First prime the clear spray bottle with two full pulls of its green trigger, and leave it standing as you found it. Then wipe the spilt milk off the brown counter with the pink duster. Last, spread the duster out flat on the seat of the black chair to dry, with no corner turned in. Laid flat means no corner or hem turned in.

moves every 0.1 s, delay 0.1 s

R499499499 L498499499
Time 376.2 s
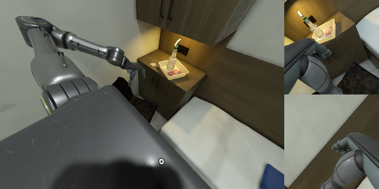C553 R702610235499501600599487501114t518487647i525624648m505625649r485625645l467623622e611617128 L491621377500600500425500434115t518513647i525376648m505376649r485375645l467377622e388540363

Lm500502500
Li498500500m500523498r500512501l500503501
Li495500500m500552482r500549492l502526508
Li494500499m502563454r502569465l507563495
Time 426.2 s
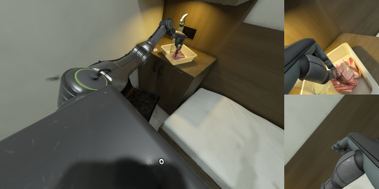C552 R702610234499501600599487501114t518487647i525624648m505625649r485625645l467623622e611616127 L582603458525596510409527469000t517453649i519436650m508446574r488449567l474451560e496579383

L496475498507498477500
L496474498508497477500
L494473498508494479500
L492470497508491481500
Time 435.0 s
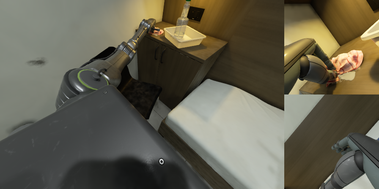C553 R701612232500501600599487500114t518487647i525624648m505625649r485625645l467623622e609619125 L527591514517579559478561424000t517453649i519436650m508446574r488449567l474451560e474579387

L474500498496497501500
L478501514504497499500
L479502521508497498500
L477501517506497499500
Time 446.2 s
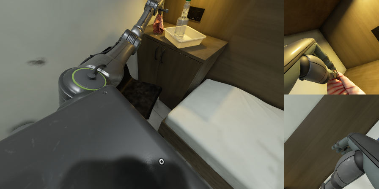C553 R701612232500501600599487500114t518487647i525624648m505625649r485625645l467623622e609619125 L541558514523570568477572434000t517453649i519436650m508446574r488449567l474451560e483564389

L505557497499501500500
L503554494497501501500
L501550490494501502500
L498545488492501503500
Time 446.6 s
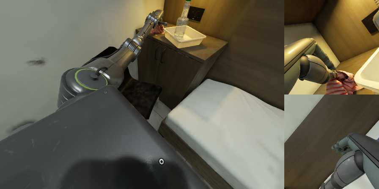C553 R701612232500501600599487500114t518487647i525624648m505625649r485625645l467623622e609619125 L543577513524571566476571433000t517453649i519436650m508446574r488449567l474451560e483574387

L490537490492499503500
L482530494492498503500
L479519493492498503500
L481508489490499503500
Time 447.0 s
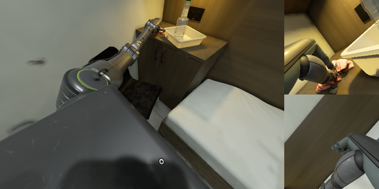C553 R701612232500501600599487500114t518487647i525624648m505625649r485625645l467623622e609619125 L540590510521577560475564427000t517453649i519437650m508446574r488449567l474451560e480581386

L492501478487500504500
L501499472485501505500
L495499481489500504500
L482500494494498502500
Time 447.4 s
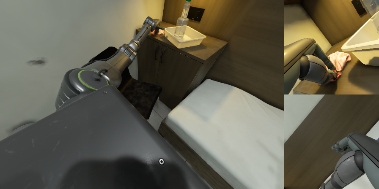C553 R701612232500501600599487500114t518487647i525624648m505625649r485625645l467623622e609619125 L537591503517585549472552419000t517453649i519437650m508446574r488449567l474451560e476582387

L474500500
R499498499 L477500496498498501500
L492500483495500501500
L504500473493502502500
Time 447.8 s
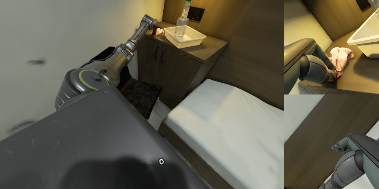C553 R701612232500501600599487500114t518487647i525624648m505625649r485625645l467623622e609619125 L531591502515587546473549417000t517453649i519437650m508446574r488449567l474451560e471582387

L500499477493501502500
L487499487494499502500
L472500500496497501500
L466500504498496501500
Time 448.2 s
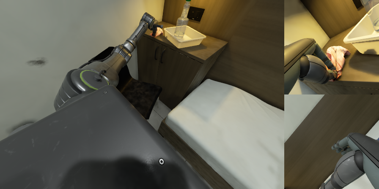C553 R701612232500501600599487500114t518487647i525624648m505625649r485625645l467623622e609619126 L529591495513591540472542414000t517453649i519437650m508446574r488449567l474451560e467584387

L477500492499498500500
L492499475
L500498462500501500500
L498495458
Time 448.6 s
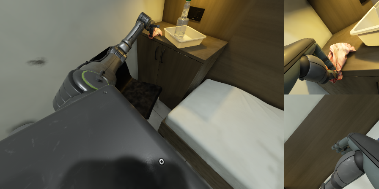C553 R701612232500501600599487500114t518487647i525624648m505625649r485625645l467623622e609619125 L523592491512591539474541413000t517453649i519437650m508446574r488449567l474451560e460585386

L486492463501500500500
L473490470501498499500
L464487477501497499500
L461482481502496499500
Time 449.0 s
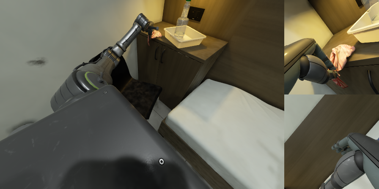C553 R701612232500501600599487500114t518487647i525624648m505625649r485625645l467623622e609619125 L518590480512590541475543413000t517453649i519437650m508446574r488449567l474451560e448588384

L466468487505496499500
L471453494508496498500
L477440499510497498500
L480434503511497498500
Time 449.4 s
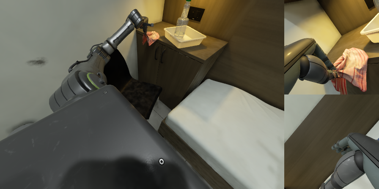C553 R701612232500501600599487500114t518487647i525624648m505625649r485625645l467623622e610619125 L507579477511587547480548415000t517453649i519437650m508446574r488449567l474451560e433583383

L481431504511497497500
L482433504512498497500
L484441503510498498500
L487453502509498498500
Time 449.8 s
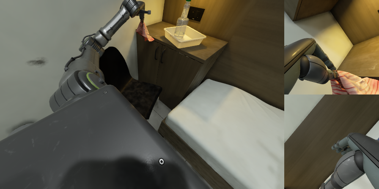C553 R701612232500501600599487500114t518487647i525624648m505625649r485625645l467623622e609619125 L501557479512581558484559421000t517453649i519437650m508446574r488449567l474451560e427571384

L492470501
L495485501
L498494500
hold
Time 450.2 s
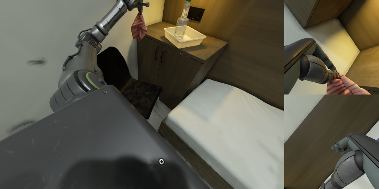C553 R701612232500501600599487500114t518487647i525624648m505625649r485625645l467623622e610619126 L498548480512577563486564425000t517453649i519437650m508446574r488449567l474451560e425565384

hold
hold
hold
hold
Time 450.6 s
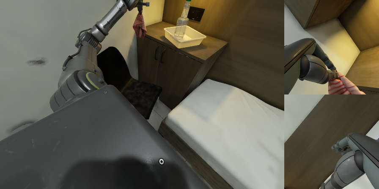C553 R701612232500501600599487500114t518487647i525624648m505625649r485625645l467623622e610619125 L498547480512577563486564425000t517453649i519437650m508446574r488449567l474451560e425565384

hold
hold
hold
hold
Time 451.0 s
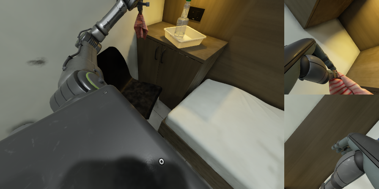C553 R701612232500501600599487500114t518487647i525624648m505625649r485625645l467623622e610619125 L498547480512577563486564425000t517453649i519437650m508446574r488449567l474451560e425565384

hold
hold
hold
hold
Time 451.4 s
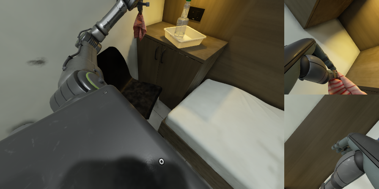C553 R701612232500501600599487500114t518487647i525624648m505625649r485625645l467623622e610619125 L498548480512577563486564425000t517453649i519437650m508446574r488449567l474451560e425565384

hold
hold
hold
hold
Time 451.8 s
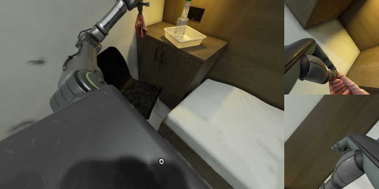C553 R701612232500501600599487500114t518487647i525624648m505625649r485625645l467623622e610619125 L498548480512577563486564425000t517453649i519437650m508446574r488449567l474451560e425565384

hold
hold
hold
hold
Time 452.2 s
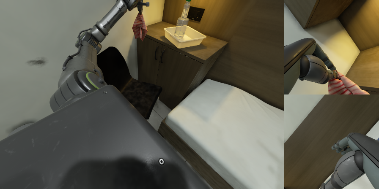C553 R701612232500501600599487500114t518487647i525624648m505625649r485625645l467623622e610619125 L498548480512577563486564425000t517453649i519437650m508446574r488449567l474451560e425565384

hold
hold
hold
hold
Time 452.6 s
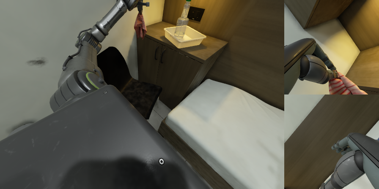C553 R701612232500501600599487500114t518487647i525624648m505625649r485625645l467623622e610619125 L498548480512577563486564425000t517453649i519437650m508446574r488449567l474451560e425565384

hold
hold
hold
hold
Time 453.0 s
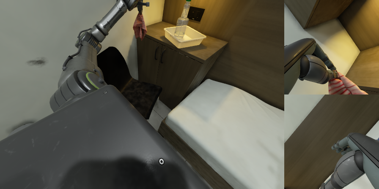C553 R701612232500501600599487500114t518487647i525624648m505625649r485625645l467623622e610619125 L498548480512577563486564425000t517453649i519437650m508446574r488449567l474451560e425565384

hold
hold
hold
hold
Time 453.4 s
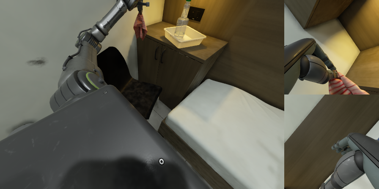C553 R701612232500501600599487500114t518487647i525624648m505625649r485625645l467623622e610619125 L498547480512577563486564425000t517453649i519437650m508446574r488449567l474451560e425565384

hold
hold
hold
hold
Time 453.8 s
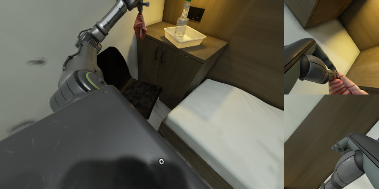C553 R701612232500501600599487500114t518487647i525624648m505625649r485625645l467623622e610619125 L498548480512577563486564425000t517453649i519437650m508446574r488449567l474451560e425565384

hold
hold
hold
hold
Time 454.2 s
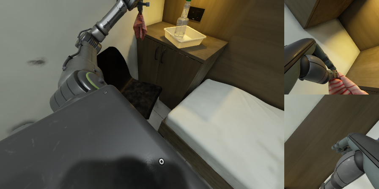C553 R701612232500501600599487500114t518487647i525624648m505625649r485625645l467623622e610619125 L498548480512577563486564425000t517453649i519437650m508446574r488449567l474451560e425565384

hold
hold
hold
hold
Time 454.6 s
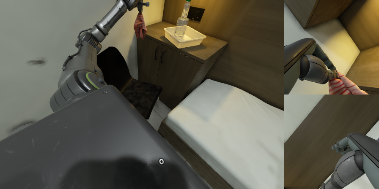C553 R701612232500501600599487500114t518487647i525624648m505625649r485625645l467623622e610619125 L498548480512577563486564425000t517453649i519437650m508446574r488449567l474451560e425565384

hold
hold
hold
hold
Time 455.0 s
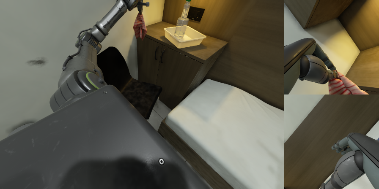C553 R701612232500501600599487500114t518487647i525624648m505625649r485625645l467623622e610619125 L498548480512577563486564425000t517453649i519437650m508446574r488449567l474451560e425565384

hold
hold
hold
hold
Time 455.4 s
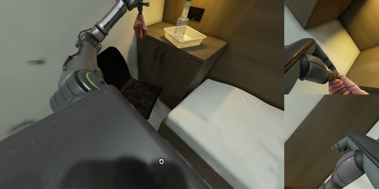C553 R701612232500501600599487500114t518487647i525624648m505625649r485625645l467623622e610619125 L498548480512577563486564425000t517453649i519437650m508446574r488449567l474451560e425565384

hold
hold
hold
hold
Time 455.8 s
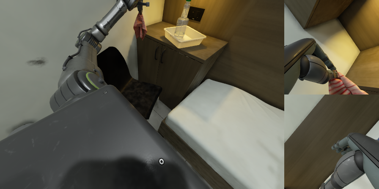C553 R701612232500501600599487500114t518487647i525624648m505625649r485625645l467623622e610619125 L498548480512577563486564425000t517453649i519437650m508446574r488449567l474451560e425565384

hold
hold
hold
hold
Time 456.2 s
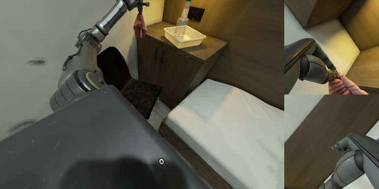C553 R701612232500501600599487500114t518487647i525624648m505625649r485625645l467623622e610619125 L498548480512577563486564425000t517453649i519437650m508446574r488449567l474451560e425565384

hold
hold
hold
hold
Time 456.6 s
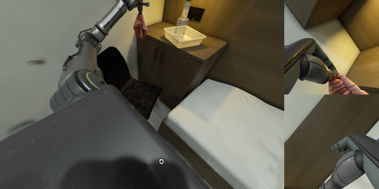C553 R701612232500501600599487500114t518487647i525624648m505625649r485625645l467623622e610619125 L498548480512577563486564425000t517453649i519437650m508446574r488449567l474451560e425565384

L512499509501501500500
L525499519502503500500
L540499531503504499500
L549499537504505499500
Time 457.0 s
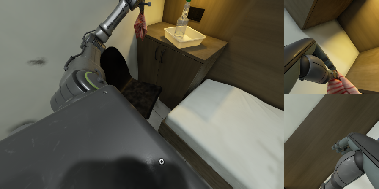C553 R701612232500501600599487500114t518487647i525624648m505625649r485625645l467623622e610619126 L503548484514576563485565425000t517453649i519437650m508446574r488449567l474451560e430567385

L554499540505505499500
L557499541506506499500
L556498541506506499500
L555500540506505499500
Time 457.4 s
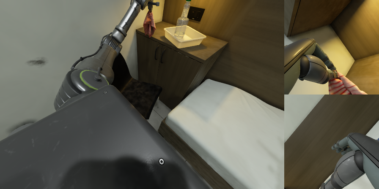C553 R701612232500501600599487500114t518487647i525624648m505625649r485625645l467623622e609619125 L521548497519573565481568429000t517453649i519436650m508446574r488449567l474451560e453571389

L549509534505504499500
L542521527504504499500
L530536517
L519548508502502499500
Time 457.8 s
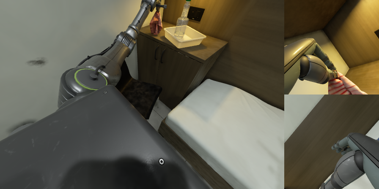C553 R701612232500501600599487500114t518487647i525624648m505625649r485625645l467623622e609619125 L536552509523571567478571433000t517453649i519436650m508446574r488449567l474451560e474568390

L512555502501501500500
L509558499500501500500
L508558498499501500500
L507556497497501501500
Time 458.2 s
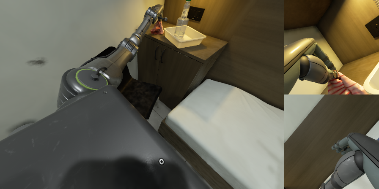C553 R701612232500501600599487500114t518487647i525624648m505625649r485625645l467623622e609619125 L541569510524570567477571434000t517453649i519436650m508446574r488449567l474451560e479575388

L503552495493501502500
L498547492490500503500
L485535494489499504500
L475523495489498504500
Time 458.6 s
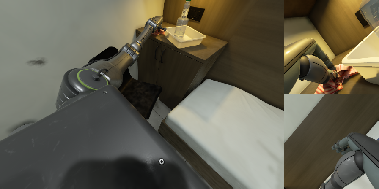C553 R701612232500501600599487500114t518487647i525624648m505625649r485625645l467623622e609619125 L542587508522576561475565429000t517453649i519436650m508446574r488449567l474451560e479581386

L480511488487499505500
L491503477485500505500
L492499479487500504500
L482499487490498503500
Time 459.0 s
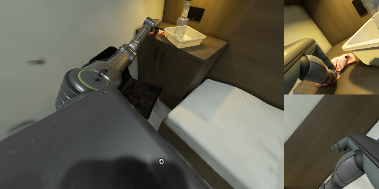C553 R701612232500501600599487500114t518487647i525624648m505625649r485625645l467623622e609619125 L537592504518585550472553420000t517453649i519436650m508446574r488449567l474451560e475582386

L480499487493498503500
L485499480493499502500
L488499475494500502500
L484499475494499502500
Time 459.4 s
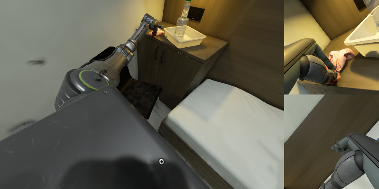C553 R701612232500501600599487500114t518487647i525624648m505625649r485625645l467623622e609619125 L532592498514589543472545415000t517453649i519437650m508446574r488449567l474451560e470583387

L477499476
L473499474497498501500
L475498468
L479497461
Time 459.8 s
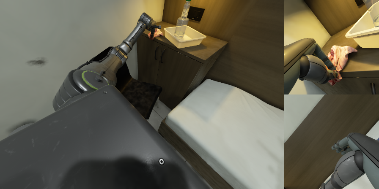C553 R701612232500501600599487500114t518487647i525624648m505625649r485625645l467623622e609619125 L524592490512591540473541413000t517453649i519437650m508446574r488449567l474451560e460586386

L480494458500499499500
L479492457501499499500
L480486457
L485479457501501500500
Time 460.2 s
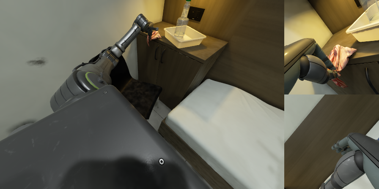C553 R701612232500501600599487500114t518487647i525624648m505625649r485625645l467623622e609619125 L518590477512591541475542413000t517453649i519437650m508446574r488449567l474451560e445589383

L495467456501504500500
L506458455501507500500
L511457459500508499500
L511462466500507499500
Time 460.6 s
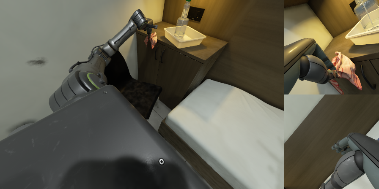C553 R701612232500501600599487500114t518487647i525624648m505625649r485625645l467623622e610619125 L517580462514590542471544415000t517453649i519437650m508446574r488449567l474451560e434585382

L508474478
hold
hold
hold
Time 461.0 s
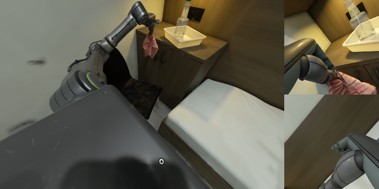C553 R701612232500501600599487500114t518487647i525624648m505625649r485625645l467623622e609619126 L519573456516590541467544416000t517453649i519437650m508446574r488449567l474451560e433580384

L499498499
hold
hold
hold
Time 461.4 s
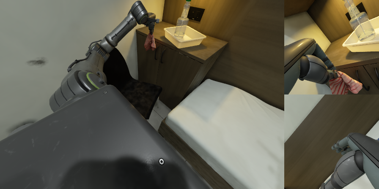C553 R701612232500501600599487500114t518487647i525624648m505625649r485625645l467623622e609619126 L519572455517590541467544416000t517453649i519437650m508446574r488449567l474451560e433579384

hold
hold
hold
hold
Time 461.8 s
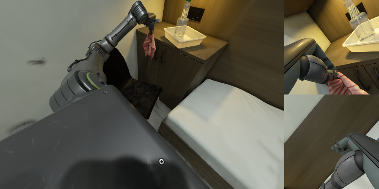C553 R701612232500501600599487500114t518487647i525624648m505625649r485625645l467623622e609619125 L519572455517590541467544416000t517453649i519437650m508446574r488449567l474451560e433579384

hold
hold
hold
hold
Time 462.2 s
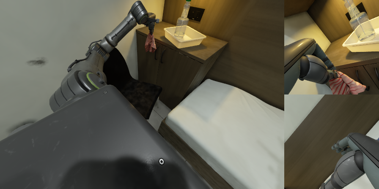C553 R701612232500501600599487500114t518487647i525624648m505625649r485625645l467623622e609619125 L519572455517590541467544416000t517453649i519437650m508446574r488449567l474451560e433579384

hold
hold
hold
hold
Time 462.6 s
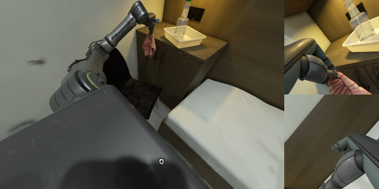C553 R701612232500501600599487500114t518487647i525624648m505625649r485625645l467623622e609619125 L519572455517590541467544416000t517453649i519437650m508446574r488449567l474451560e433579384

hold
hold
hold
hold
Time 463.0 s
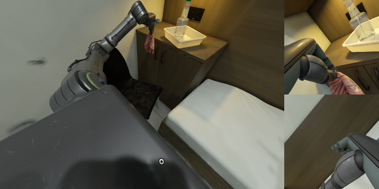C553 R701612232500501600599487500114t518487647i525624648m505625649r485625645l467623622e609619125 L519572455517590541467544416000t517453649i519437650m508446574r488449567l474451560e433579384

L507510492500504500500
L515522484500508501500
L524535475499512501500
L529543470499514501500
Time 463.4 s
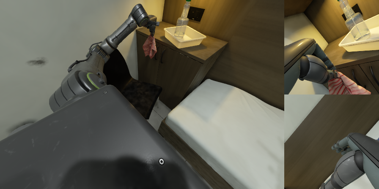C553 R701612232500501600599487500114t518487647i525624648m505625649r485625645l467623622e609619126 L522577453518590540463544418000t517453649i519437650m508446574r488449567l474451560e433581383

L532547467499515500500
L533550466499516500500
L533550466499516500500
L533550466499517500500
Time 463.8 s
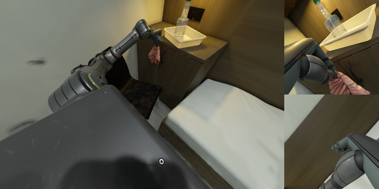C553 R701612232500501600599487500114t518487647i525624648m505625649r485625645l467623622e609619126 L533592442524591535449543425000t517453649i519437650m508446574r488449567l474451560e435594379

L533550466499517500500
L534549466499517500500
L536549467499516500500
L539548470499516501500
